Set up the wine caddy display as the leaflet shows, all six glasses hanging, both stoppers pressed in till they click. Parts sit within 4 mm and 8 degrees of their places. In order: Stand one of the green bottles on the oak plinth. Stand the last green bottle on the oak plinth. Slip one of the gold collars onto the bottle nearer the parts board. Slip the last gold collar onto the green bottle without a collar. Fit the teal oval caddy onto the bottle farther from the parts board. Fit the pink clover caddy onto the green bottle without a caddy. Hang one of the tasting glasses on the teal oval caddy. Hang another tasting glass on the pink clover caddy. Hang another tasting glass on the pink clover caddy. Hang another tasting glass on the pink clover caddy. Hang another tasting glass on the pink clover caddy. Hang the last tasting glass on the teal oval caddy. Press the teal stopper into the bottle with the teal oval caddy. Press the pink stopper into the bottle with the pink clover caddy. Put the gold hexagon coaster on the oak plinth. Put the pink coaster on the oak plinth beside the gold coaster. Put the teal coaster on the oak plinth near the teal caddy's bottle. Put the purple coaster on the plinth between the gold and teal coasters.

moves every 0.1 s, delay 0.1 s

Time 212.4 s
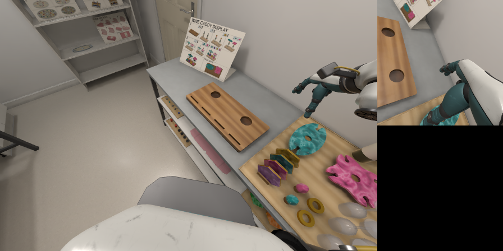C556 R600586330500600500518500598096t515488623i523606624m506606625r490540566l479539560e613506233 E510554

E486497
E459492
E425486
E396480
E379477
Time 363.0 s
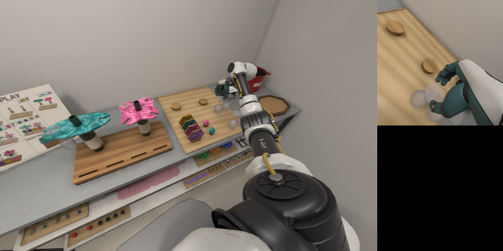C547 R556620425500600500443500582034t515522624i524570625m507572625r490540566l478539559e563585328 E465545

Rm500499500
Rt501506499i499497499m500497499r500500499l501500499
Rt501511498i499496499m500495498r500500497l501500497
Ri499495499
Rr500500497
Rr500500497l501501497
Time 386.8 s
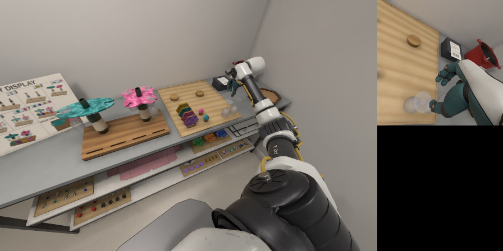C547 R573610420500600500493500600040t515519624i524575625m506574626r490541566l479539560e580584319 E465545

R531504506
R524503504
R513500501
R505499498
hold
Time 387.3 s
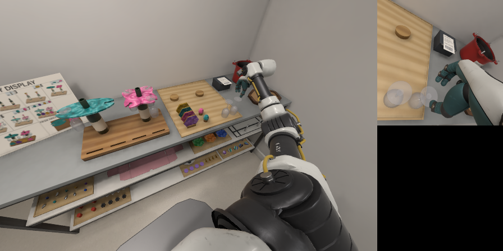C547 R583612423500600500493500600040t515519624i524575625m506574626r490541566l479539560e580582320 E465545

hold
hold
hold
R500504499
R500510499
R500514498
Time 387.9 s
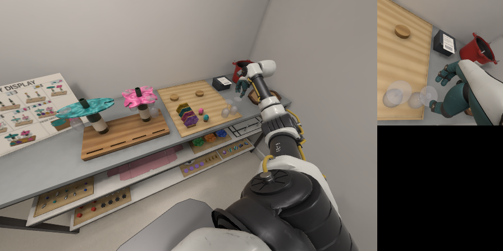C547 R584614423500600500493500600040t515519624i524575625m506574626r490541566l479539560e579582320 E465545

R500514498
R500511498
R499508498
hold
hold
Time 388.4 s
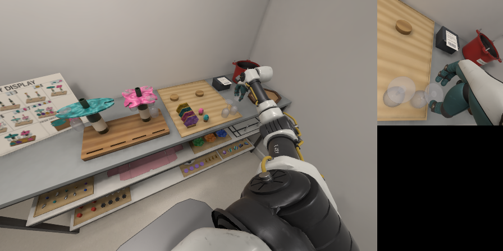C547 R584620423500600500493500600040t515519624i524575625m506574626r490541566l479539560e579584319 E465545

R500499497
hold
R500499498
Rt500505500i500495500m500495500
hold
Ri500495500m500495500
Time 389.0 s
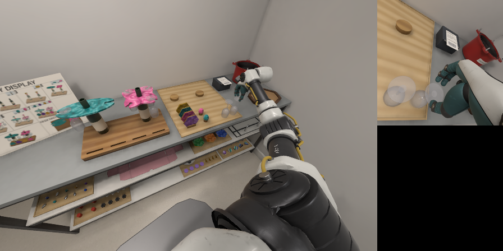C547 R584620423500600500493500600039t515520624i524574625m506574626r490541566l479539560e579584319 E465545

Rt500505500i500495500m500495500
Rt500500499i500495500m500499500
Rt500505499i500499500m500497499l500500499
Rt501509498i499498499m500496498r500500497l500500498
Rt501512498i499498499m500495498l501500497
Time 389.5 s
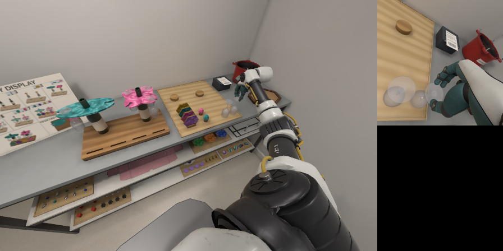C547 R584620423500600500493500600032t515521624i524567625m506570626r490541566l479539559e579584319 E465545

Rt501511498r500500497
Rr500500497l501501497
Rr500500497
Rr500500497l500500498
Rr500500497l500500498
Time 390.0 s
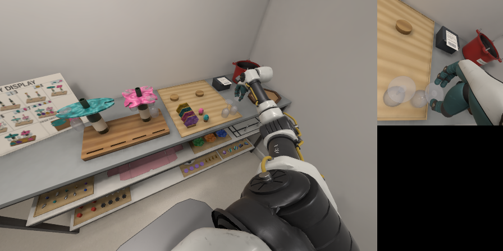C547 R584620423500600500493500600032t515522624i524567625m506570626r490540561l479540555e579584319 E465545

R499498498
R498493499r500501497l500501498
R496487502
R490481508
R482479514r499501499l500501499
R474477519500499500500
